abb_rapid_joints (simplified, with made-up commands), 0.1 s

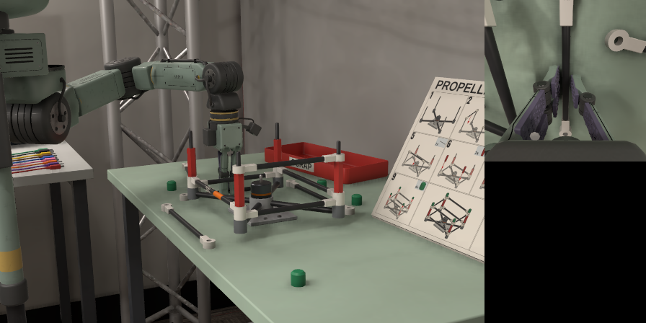R joints -38 98 83 123 -100 -91 107, 588 -167 18, 0 0 -100, 22 98 0, 16. Torso joints 578. Base. Camera -239 -1395 389, 57 80 -21, 81 -58 -3
MoveAbsJ [-37.9,97.7,83.3,123.3,-100.1,-91.1,106.8], v10, fine, tool0;
g_MoveTo 15.7;
Set_torso [578.1];
Set_base [0.0,0.0,0.0];

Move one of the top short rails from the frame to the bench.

MoveAbsJ [-37.9,97.7,83.4,123.3,-100.1,-91.1,106.8], v10, fine, tool0;
g_MoveTo 20.7;
